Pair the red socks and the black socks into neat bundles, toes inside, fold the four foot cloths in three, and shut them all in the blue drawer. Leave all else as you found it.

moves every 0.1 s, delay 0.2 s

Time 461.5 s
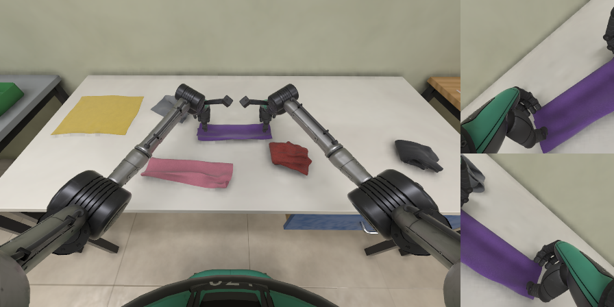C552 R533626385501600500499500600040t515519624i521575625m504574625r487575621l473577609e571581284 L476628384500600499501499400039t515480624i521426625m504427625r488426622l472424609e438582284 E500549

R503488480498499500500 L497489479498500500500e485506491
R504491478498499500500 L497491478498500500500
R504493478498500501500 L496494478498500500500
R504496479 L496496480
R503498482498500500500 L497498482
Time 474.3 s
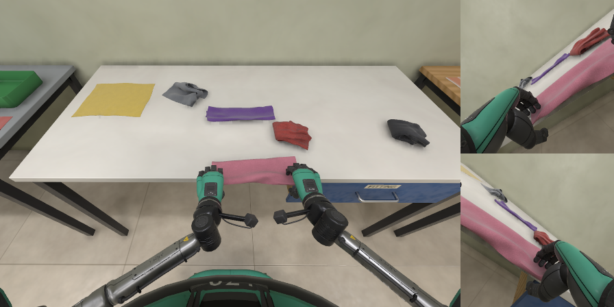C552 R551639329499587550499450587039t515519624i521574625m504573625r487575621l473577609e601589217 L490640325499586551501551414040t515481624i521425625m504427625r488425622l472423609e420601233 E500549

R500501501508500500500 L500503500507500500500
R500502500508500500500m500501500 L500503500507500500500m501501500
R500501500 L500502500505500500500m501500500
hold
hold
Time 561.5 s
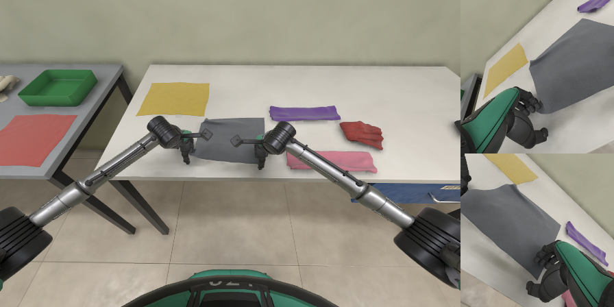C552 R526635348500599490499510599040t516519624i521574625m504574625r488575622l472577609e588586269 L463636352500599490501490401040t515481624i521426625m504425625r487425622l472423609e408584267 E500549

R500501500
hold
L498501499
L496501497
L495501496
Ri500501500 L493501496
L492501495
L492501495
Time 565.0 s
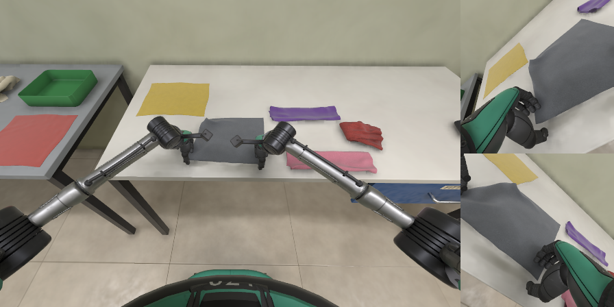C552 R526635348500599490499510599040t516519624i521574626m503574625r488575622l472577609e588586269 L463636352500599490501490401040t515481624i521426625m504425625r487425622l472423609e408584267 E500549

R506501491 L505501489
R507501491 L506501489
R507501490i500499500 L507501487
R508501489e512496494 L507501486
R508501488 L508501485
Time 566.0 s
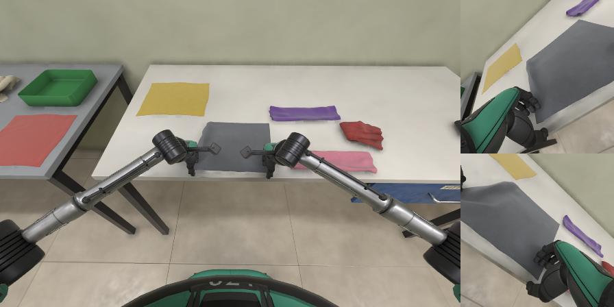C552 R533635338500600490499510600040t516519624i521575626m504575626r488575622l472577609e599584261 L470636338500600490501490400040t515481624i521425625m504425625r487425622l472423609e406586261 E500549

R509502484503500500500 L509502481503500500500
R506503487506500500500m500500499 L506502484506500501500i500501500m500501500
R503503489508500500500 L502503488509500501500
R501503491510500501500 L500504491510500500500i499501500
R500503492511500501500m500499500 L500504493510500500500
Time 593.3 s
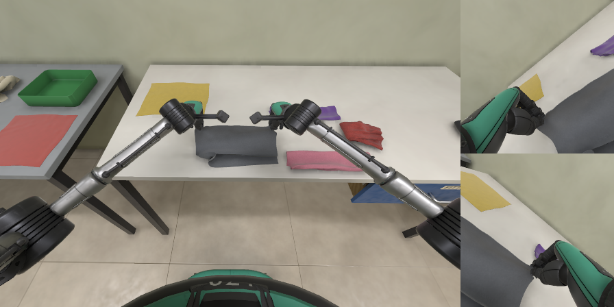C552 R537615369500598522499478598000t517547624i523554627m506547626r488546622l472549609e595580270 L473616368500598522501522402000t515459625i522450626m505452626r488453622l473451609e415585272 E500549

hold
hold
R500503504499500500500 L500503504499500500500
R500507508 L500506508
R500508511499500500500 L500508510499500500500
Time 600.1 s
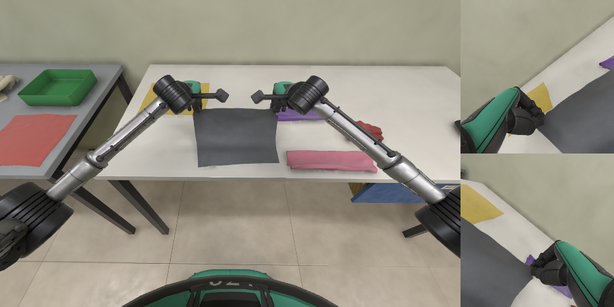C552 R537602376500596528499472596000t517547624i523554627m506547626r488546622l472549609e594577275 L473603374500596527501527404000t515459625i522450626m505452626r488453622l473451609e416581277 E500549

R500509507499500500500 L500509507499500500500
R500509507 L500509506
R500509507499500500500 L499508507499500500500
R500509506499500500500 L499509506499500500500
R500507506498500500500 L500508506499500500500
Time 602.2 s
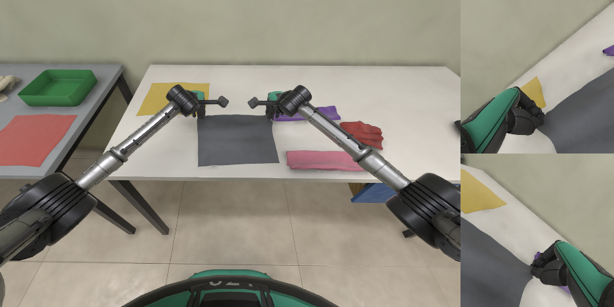C552 R537617386499598521499479598000t517547624i523554627m506547626r488546622l472549609e585578281 L473618385500598521501521402000t515459625i522450626m505452626r488453622l473451609e424580281 E500549

R500504503499500499500 L500504502499500500500
R500505504 L500505503
R500505504499500500500 L500506504499500500500
R500506504 L500505504499500500500
R500505503499501500500 L500505503499500500500
R501504503 L500505503499500500500
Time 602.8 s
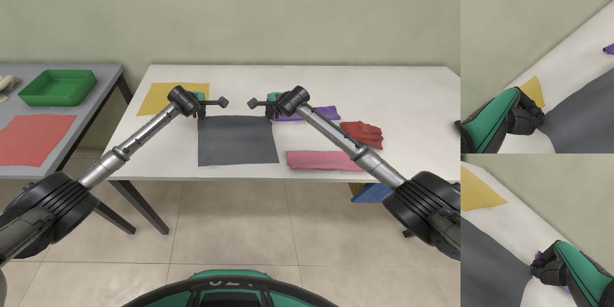C552 R537620388500598519498481598000t517547624i523554627m506547626r488546622l472549609e583578282 L473621386500598519501519402000t515459625i522450626m505452626r488453622l473451609e426580282 E500549

R500503503499500500500 L500504503
R500504503 L500504503
R500504503 L500504502499500500500
L500502502
L500500501
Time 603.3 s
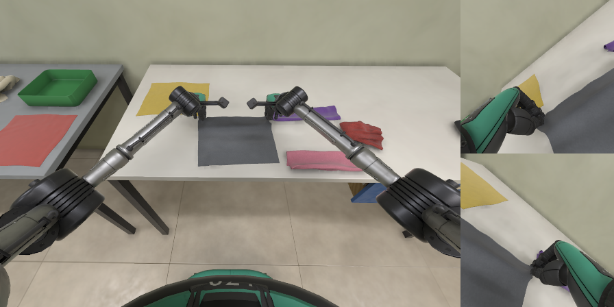C552 R537623390500598518499482598000t517547624i523554627m506547626r488546622l472549609e581578283 L473624388500598518501518402000t515459625i522450626m505452626r488453622l473451609e428580284 E500549

hold
R500500500499500500500
hold
hold
hold
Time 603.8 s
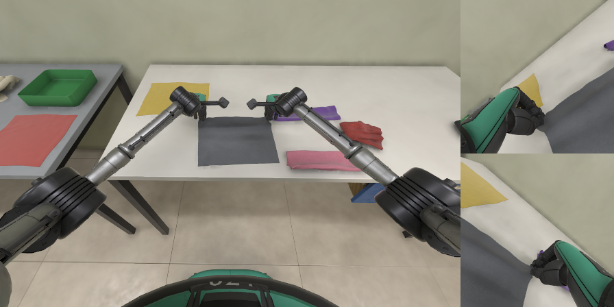C552 R537623390500598517499483598000t517547624i523554627m506547626r488546622l472549609e580577283 L473624388500599517501517402000t515459625i522450626m505452626r488453622l473451609e428580284 E500549

R501500498503500500500 L499500498502500500500
R501500496505500500500 L499500496505500500500
R500500494507500500500 L500501493507500500500
R500500494508500500500 L500501492508500501500e490507489
R500501492509500500500 L499501491509500501500e489508487
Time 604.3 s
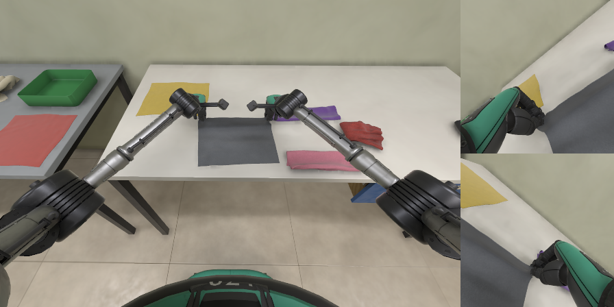C552 R537623389500598522499478598000t517547624i523554627m506547626r488546622l472549609e582579281 L473624387500598522501522402000t515459625i522450626m505452626r488453622l473451609e426582281 E500549

R500502491510500500500 L500501490510500500500e490510485
R500503490511500500500 L499503489511500500500e491512482
R501503490512500500500 L500504488512500500500e493512481
R500504489513500500500 L500506488512499500500
R500507488513500500500 L500507487512500500500
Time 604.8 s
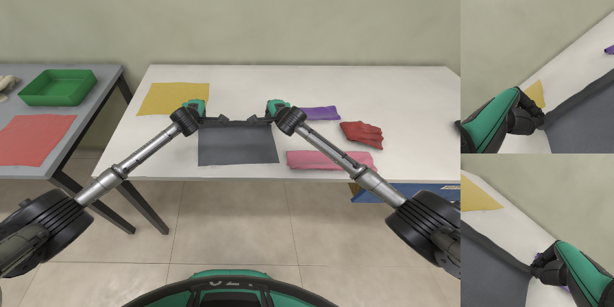C552 R537624386500592539499461592000t517547624i523554627m506547626r488546622l472549609e586585272 L473625383499592539501539408000t515459625i522450626m505452626r488453622l473451609e421587273 E500549

R500509487512500501500e501514479 L500508487513500500500
R501509488512500501500 L500509487513500500500
R501509488512500500500 L501511487512500500500
R500510488511500500500 L500511488511500500500
R501510489510501500500 L500511489510499500500
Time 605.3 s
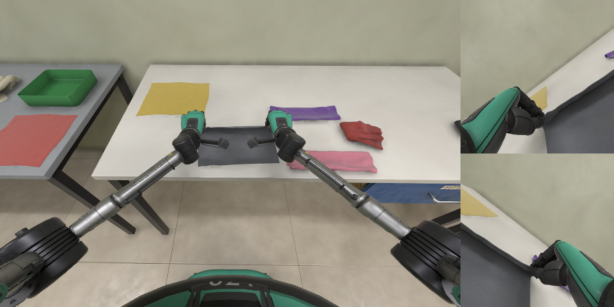C552 R538627380499581558499442581000t518547624i523554627m506546626r488546622l472549609e586592261 L473628377499581558501558419000t515458624i522450626m505452626r488453622l473451609e421594262 E500549

R501511490509501500500 L500511489509500500500
R500510491508500500500 L500510491507500501500
R500508493506500500500 L500508493506500501500
R501504496504500500500 L500504496504500500500
hold
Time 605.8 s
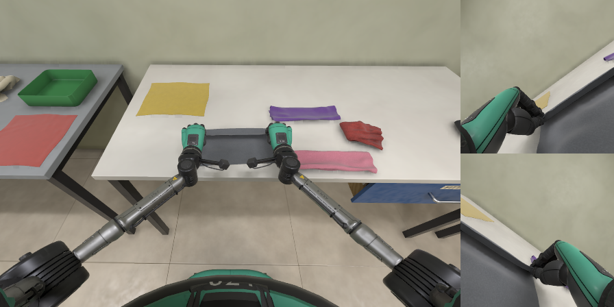C552 R538632375499570571499429570000t517547624i523554627m506546626r488546622l472549609e582598252 L474633372499570571501571430000t515458624i522450626m505452626r488453622l473451609e423598255 E500549

hold
R500500500 L500500500
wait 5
Rt503536479
hold
hold
hold
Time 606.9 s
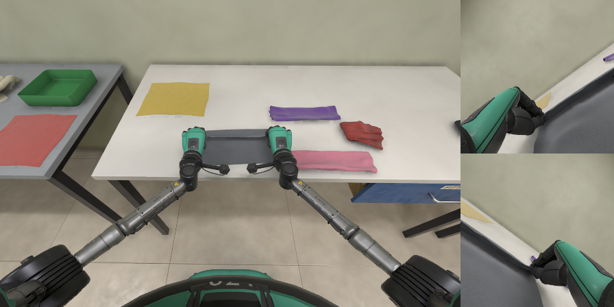C552 R538633375499569572499428569000t518548624i524555627m506544625r488546622l472549609e581598252 L474634371499570572501572430000t515458624i522450626m505452626r488453622l473451609e423598255 E500549

hold
hold
hold
hold
hold
hold
hold
Ri494471486
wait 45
R500500498501500500500 L500500498501500500500
R500500496502500500500 L500500496502500500500
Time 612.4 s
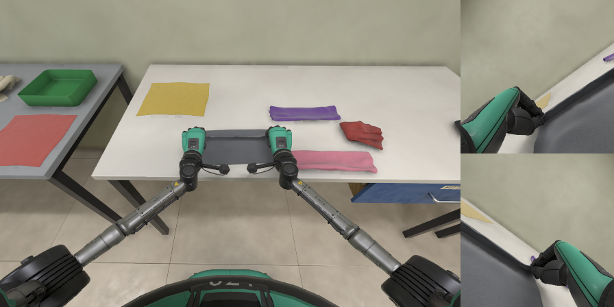C552 R538633375499569572499428569000t518548624i523556627m506544624r488546622l472549609e581598252 L474634371499570572501572430000t515458624i522450626m505452626r488453622l473451609e423598255 E500549

R500501495502500500500 L500501495502500500500
R500500495502500500500 L500500496503500500500
L500500497
hold
R500500500
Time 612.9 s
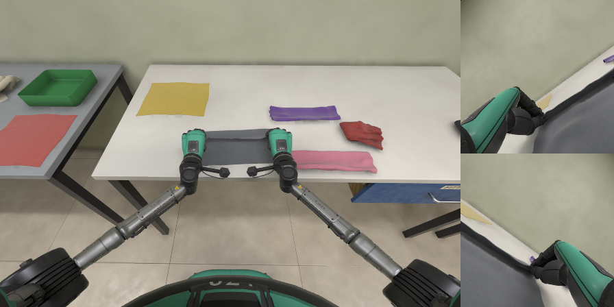C552 R538633373499567574499426567000t518548624i523556627m506544624r488546622l472549609e582598250 L474634369499567574501574433000t515458624i522450626m505452626r488453622l473451609e423598254 E500549

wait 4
R500499499t502532481i495475489m499494495r500502500l500501500 Lt505464480i496522489m500510493r499499500l499499500
Rt500515492i497485494m499503499r499508500l498507501 L500499499t503480490i498507497m499500497r499492500l498492501
R500499498t497489500i498502498m498517501r499518500l499515501 L500498498t501505499i499491500m500484501r499484501l498483501
R500498498t497481501i498511499m498525503r500520500l500520500 L500498498t500518500i499484500m500478501r500483500l500483500
R500498498t496475501i498516499m498524503r501513500 L499499498t501522501i499482499m501482500r501490499
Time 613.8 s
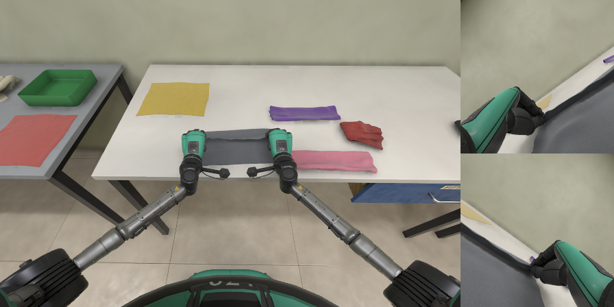C552 R538633372499567574499426567000t519548623i524556627m506545623r487552622l471553610e582598249 L474634369499567574501574433000t514457624i522448626m503451625r487448622l472446610e423598253 E500549

R500498498t497480500i498512499m499514500r501507500l501508499 L499499498i500487499r501491499l501493499
R500499498t499491500i499504499m500504500r500503500l501503500 L500499498t500505501i500496500l501495500
R500499498t500498500i500499499m501500500 L500499498r500496500
R500499498t500499501 L500499498m500501500l500499500
Ri500499500m500499500
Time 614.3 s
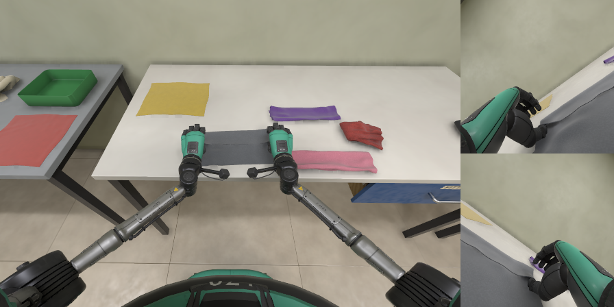C552 R538632371499567574499426567031t515525624i521571625m504571625r488570622l472572609e582598249 L474633368499567574501574433031t515476624i521430625m504430625r488430621l473429610e422598252 E500549

R500499499 L500499499
hold
Lt500500499
hold
R500499499t500496500i500503500m500503500r500503500l500503500 L500499499499500500500t500502500i500498500m500498501r500498500l500498500
R500497493498500500500t500493500i500505500m500505500r500505500l500505500 L501497493497500500500t500505500i500495500m500495500r500495500l500495500
R500495487495500500500t500493500 L500495487495500500500
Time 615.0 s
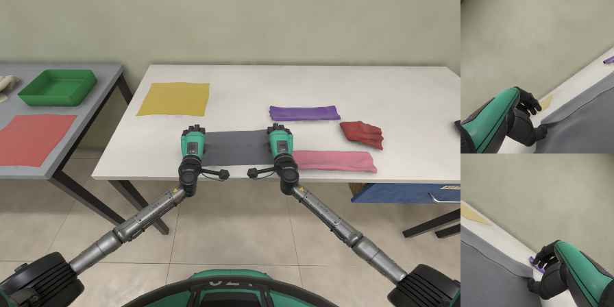C552 R538632371499567574499426567031t515524624i521569625m504570625r488570622l472572609e583598248 L474633368499567574501574433030t515476624i521431626m504431625r488430621l472428609e422598252 E500549

R500494483492500500500t500494500 L500494483492500500500
R501493483490500500500 L500493483490500500500
R500493485488500500500t500501500 L500492485488500500500
R500492488486500500500t500503500 L500493488487500500500
R500492490485500499500 L501493490485500500500e489493508
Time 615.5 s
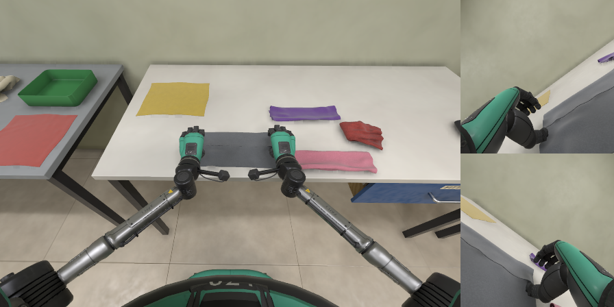C552 R538629363499577564500436577043t515516624i521574625m504574625r487575622l472577609e589596245 L474630359499577563501563423040t515481624i521426626m504426625r488425621l473423609e417598248 E500549

R500493491484500499500 L501492491484500500500e491492512
R500494492483500500500 L501493491483500500500e494492513
R500494492483500500500 L501494492483500500500
R500496492483500500500 L501496493483500500500
R500498492483500500500 L501498493483500500500
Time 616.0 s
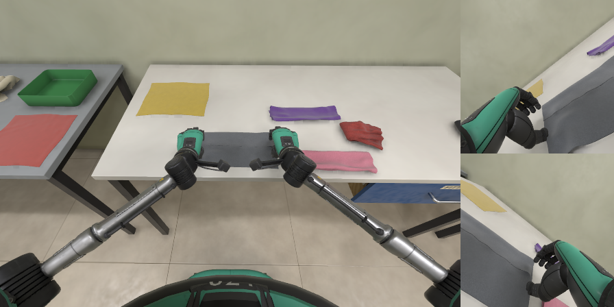C552 R538627357500591542499458591041t515519624i521574625m504574625r487575622l472577609e596590251 L474628354499591542501542409040t515481624i521426626m504426625r488425621l473423609e413594253 E500549

R500499493483500500500 L502498493483500500500
R500499494484499500500e501492517 L502498494484500500500
R501498495485499500500 L501499495485500500500
R501499495485500500500 L501500495486500500500
R500499496487500500500 L502499495487500500500
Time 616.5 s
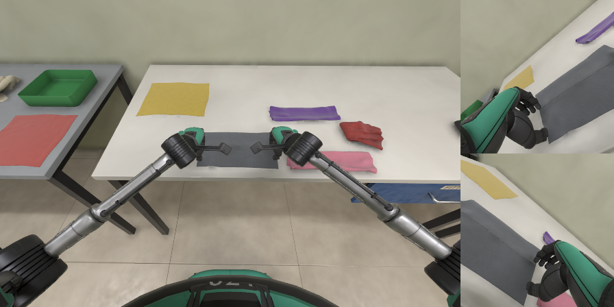C552 R538626353500599514499486599041t515519624i521574625m504574625r487575622l472577609e597587259 L475627349499599513501513401040t515481624i521426626m504426625r488425621l473423609e415592260 E500549

R500499497488500500500 L502500496488500499500
R501499497490500500500 L501500498490500499500
R500499498492500500500 L500500498492500500500
hold
hold
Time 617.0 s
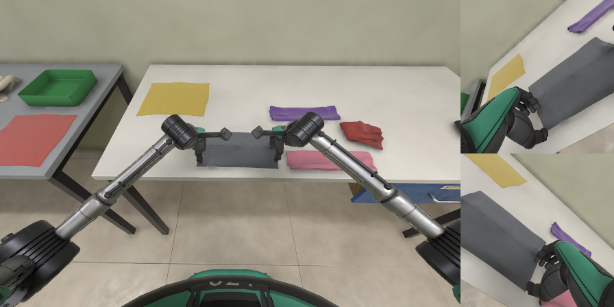C552 R538626350500600491499509600041t515519624i521574625m504574625r487575622l472577609e594585264 L475627346500600491501491400040t515481624i521426626m504426625r488425621l473423609e418591265 E500549

hold
hold
R500502498 L501502500
R500505497 L501505499
R500508496 L500508498e498499500
R499509495 L500509498
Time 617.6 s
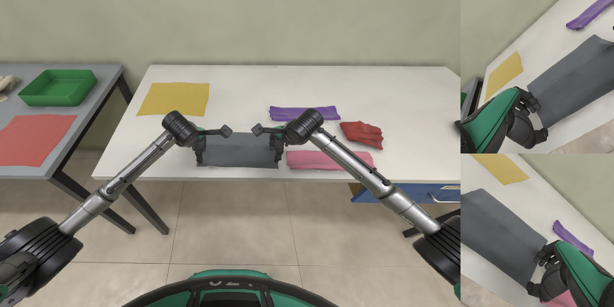C552 R538627349500599490499510599041t515519624i521574625m504574625r487575622l472577609e594586264 L476628346500599490501490401040t515481624i521426626m504426625r488425621l473423609e419591265 E500549

R499510494 L500510499
R499511494 L500511498
R499511494 L500511498
R499510495 L500510499
R499508496 L500508499
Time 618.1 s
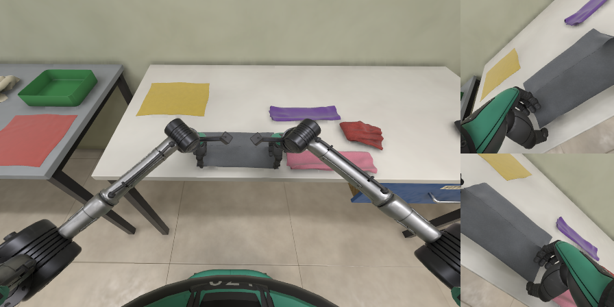C552 R538633346500599490499510599041t515519624i521574625m504574625r487575622l472577609e594587262 L476634345500599490501490401040t515481624i521426626m504426625r488425621l473423609e418592264 E500549

R500506496 L500506499
R500503498
R500501499 L500501500
L500501500499500500500
hold
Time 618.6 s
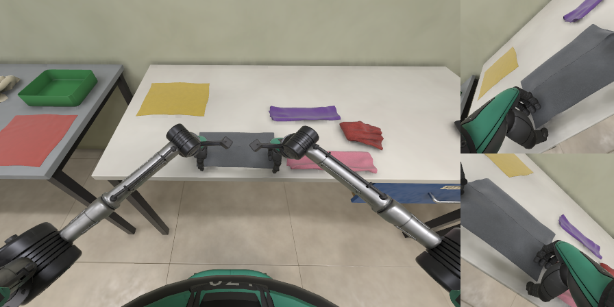C552 R538635345500600490499510600041t515519624i521574625m504574625r487575622l472577609e594588260 L476636345500600490501490400040t515481624i521426626m504426625r488425621l473423609e419592263 E500549

hold
R500501493 L500501492500500500500
R500501486500500500500 L500501484501500500500
R500501480501500500500 L499501479502500500500
R500501478502500500500i500500501 L498502477
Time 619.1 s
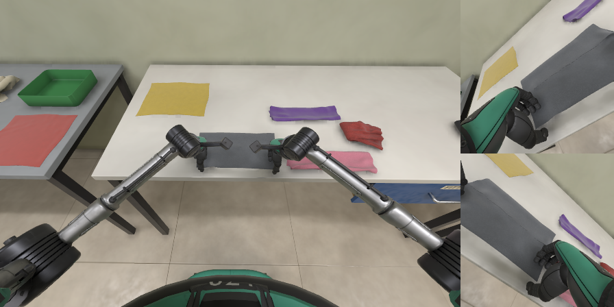C552 R538635342500600491499509600041t515519624i521575625m504574625r487575622l472577609e596588258 L476636342500600490501490400040t515481624i521425626m504426625r488425621l473423609e417593261 E500549

R500501479502500500500 L499502478502500500500
R501501481502500500500 L499502479502500501500i501501499
R501502484505500500500i500499500 L499503483505500501500
R501503487508500500500 L499503486508500500500
R500503488510500500500i500498499e509497483 L500503488510500500500
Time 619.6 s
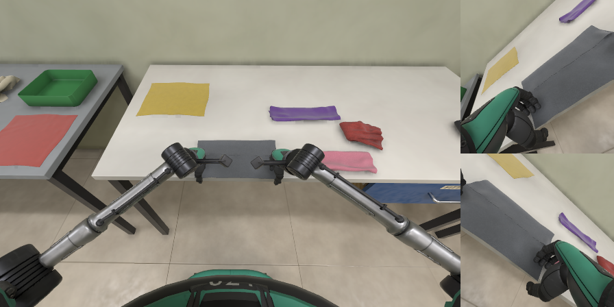C552 R538635333500600497499503600041t515519624i521575626m504575625r487575622l472577609e601587250 L475637332500600497501497400040t515481624i522426625m504426625r488425621l473423609e412594252 E500549

R500504490512500500500e509498482 L500504490512500500500i499500501m499499501
R499504492514500500500e506499481 L500505493514500500500
R500504494515500500500i500501500 L500505494515500500500
R500504495515500500500 L500505495515500501500
R500504497515500501500 L499505496515500501500m500501500
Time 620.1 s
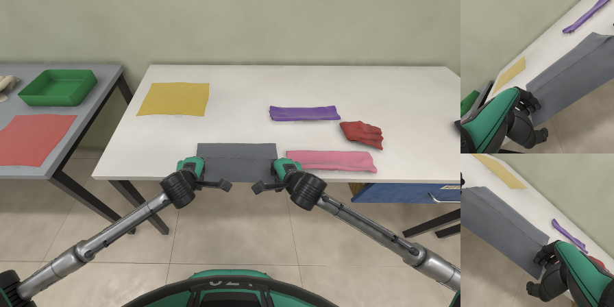C552 R538637329500598520499480598040t515519624i521573625m504575625r487575622l472577609e604587241 L476638329500598520501520402041t515481624i521426626m504424625r488425621l473423609e408594242 E500549

R499503498516500501500m500499500 L499505497515500500500m500502500
R500503498516500500500 L500505498516500500500e498501486
R500503498516500500500 L500504498516500500500
R500504499515501500500 L500504499516500500500m501502500
R500503500515501500500 L500504500516500500500
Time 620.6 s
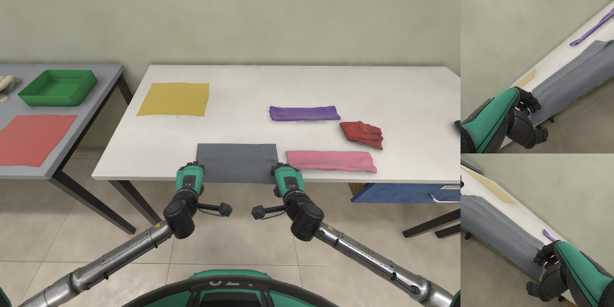C552 R538638329499589546499454589040t515519624i521574625m504574625r487575622l472577609e603589230 L475640328499589546501546411040t515481624i521426626m504425626r488425621l473423609e408595234 E500549

R500503500515500500500 L500504500515500500500m500500499
R500504500515500500500e493504493 L500503500514500500500m500499500
R500504500514500500500 L500503500514500500500
R500503501514500500500 L500503500514500500500
R500503501513500500500 L500503501513500500500
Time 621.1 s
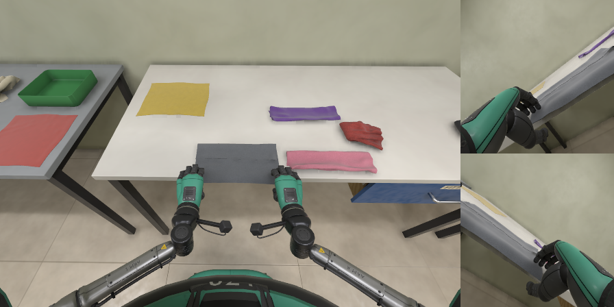C552 R538640329499574568499432574040t515519624i521574625m504574625r487575622l472577609e599592225 L475641329499574568501568426040t515481624i521426626m504426625r488425621l473423609e410597230 E500549

R499503501512500500500 L500503501512500500500
R500503501511500500500 L500503501511500500500
R500503501510500500500 L500503501510500500500
R500502502509500500500 L501502501509500500500
R500502501508500500500 L500502501508500500500
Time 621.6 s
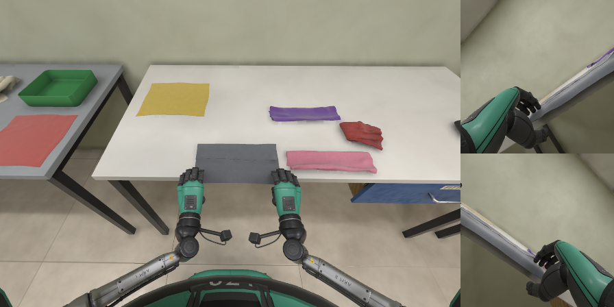C552 R538641330499558582499418558040t515519624i521574625m504574625r487575622l472577609e595594227 L475642330499558582501582442040t515481624i521426626m504425626r488425621l473423609e414598232 E500549

R500502501506500500500 L500502501506500500500
R500501500504500500500
L500500500501500500500
L500499500
hold
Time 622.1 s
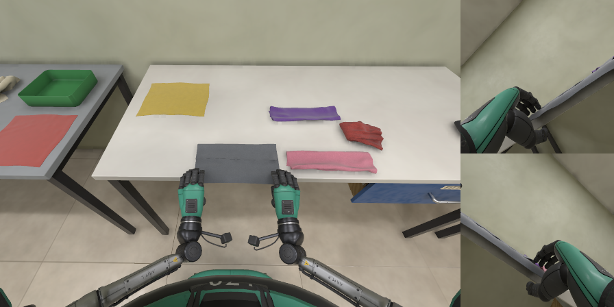C552 R538642331499550587499413550040t515519624i521574625m504574625r487575622l472577609e593596228 L476643330499550586501586450040t515481624i521426626m504425626r488425621l473423609e416599234 E500549

Rt500503500i500498500m500497500r500497500l500498500 Lt500497500i500504500m500503500r500503500l500502500
R500498500t500505500i500496500m500495500r500494500l500496500 L500498500t500495500i500506500m500506500r500505500l500504500
R500496499t500505500i500495500m500495500 L500496499i500506500r500505500l500504500
R500495499t500505500i500496500m500495500r500494500l500496500 L500496498t500496500i500506500m500506500r500505500l500504500
R500495499t500504500i500496500m500495500r500494500l500495500 L500496498t500496500i500506500m500506500r500505500l500505500
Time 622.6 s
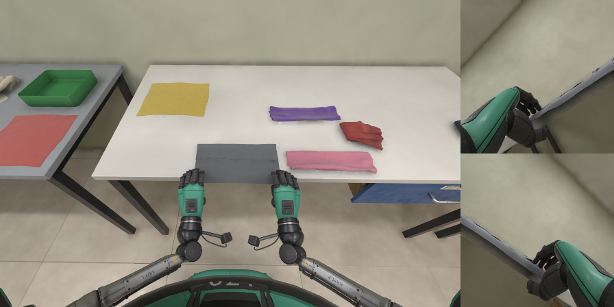C552 R538641331499550587499413550032t515523625i521570625m504569625r487570622l472574609e593595228 L476642330499550586501586450031t515477624i521432626m504430626r488430621l473427609e415599233 E500549

R500496499t500505500i500496500m500495500r500494500l500495500 L500495499i500506500m500506500r500505500l500505500
R500495498t500505500i500496500m500495500r500494500l500495500 L499495499t500496500i500506499m500506499r500505500l500505500
R500495498t500505500i500496500m500495500r500494500l500494500 L499495498t500496500i500506499m500506499r500505500l500505500
R500495499t500505500i500496500m500495500r500494500l500494500 L500495498t500496500i500505500m500505500r500505500l500506500
R500495499t500505500i500495500m500495500r500494500l500494500 L500495499t500496500i500504500m500504500r500505500l500506500
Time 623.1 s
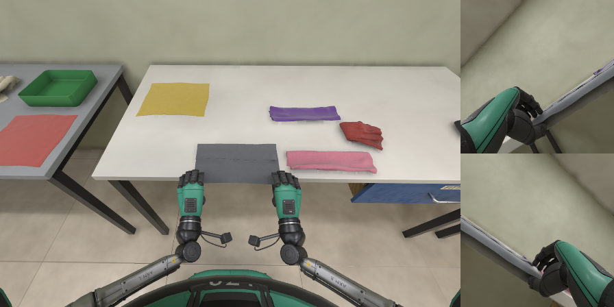C552 R538638330499550587499413550018t515530625i521564625m504562625r487561622l472566610e595595227 L475640329499550586501586450016t515471624i521441625m504440625r488437622l473434609e414598232 E500549

R500495499t500505500i500495500m500495500r500494500l500494500 L500496499t500496500i500504500m500505500r500505500l500506500
Rt500505500i500495500m500495500r500494500l500494500 L501497499t499495500i500505500m500505500r500505500l500506500
Rt500505500i500495500m500495500r500494499l500494500 Lt499495500i500505500m500505500r500505500l500506500
Rt500505500i500495500m500495500r500494499l500494500 Lt500495500i500505500m500505500r500505500l500506500
Rt500505500i500495500m500494500l500494500 Lt500495500i500505499m500505500r500505500l500506500
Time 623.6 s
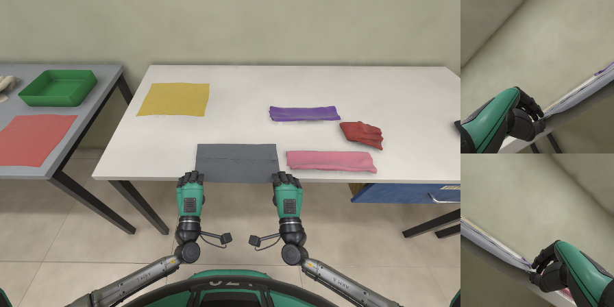C552 R538637330499550587499413550003t515538625i521557625m504554626r487551622l472556610e595594227 L476638329499550586501586450002t515465624i521448626m504447625r488445622l472444610e413598232 E500549

Rt500506500i500494500m500494500r500498500l500495500 Lt500494500m500505500r500505500l500505500
Rt500507499i500493499m500495499 Lt500493500i500504499r500505500
Rt500504498m500497498 Lt501490497i500506498m500504498r500503500
Rt501520493i499489496m501493496 Lt502474489i498515494m501509495
Rt503534484i498482492m501490494 Lt505461480i497522490m501513493
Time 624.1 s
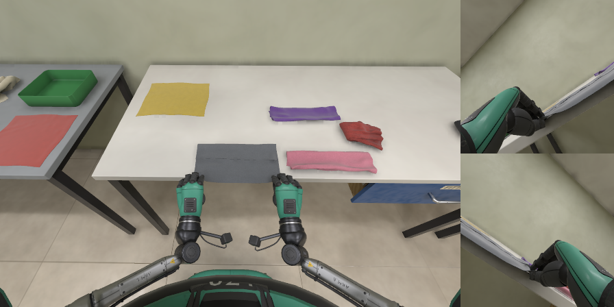C552 R538637330499550587499413550000t516538626i521552626m504549626r487547621l472549610e595594227 L476638329499550586501586450000t515463626i522450626m504450627r488453622l472451610e413598232 E500549

Rt505544476i497477488m501487493 Lt506458477i498523488m501514492
hold
Rt505541477
hold
hold
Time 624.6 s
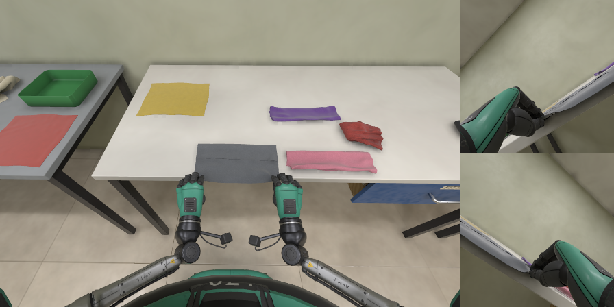C552 R538637330499550587499413550000t517544625i522553626m505548626r487547621l472549610e595594227 L476638329499550586501586450000t514461625i521452625m504451627r488453622l472451610e413598232 E500549

hold
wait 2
R500497500497500500500 L499497501498500500500
R501493500495500500500 L499493503496500500500
R501490501494500500500 L499491504494500500500
R500490501493500500500 L499490504492500500500
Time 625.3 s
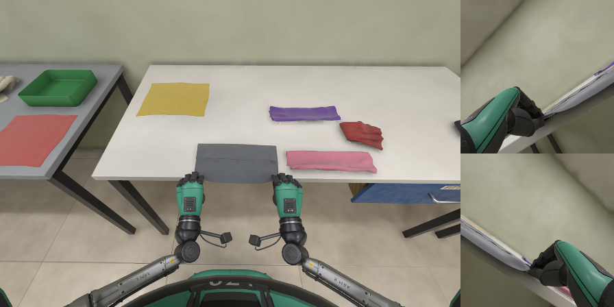C552 R538636329499553585499415553000t517545624i522554627m505548626r487547621l472549610e597593226 L476637329499553585501585447000t514461625i521452625m504451627r488453622l472451610e412598232 E500549

R501490501492500500500 L499490504491499500500
R500489501491500500500 L500490505491500500500
R500488503490500500500 L500489506490500500500
R500489505489500500500 L499488507490500500500
R500489507489500500500 L500488507489500500500
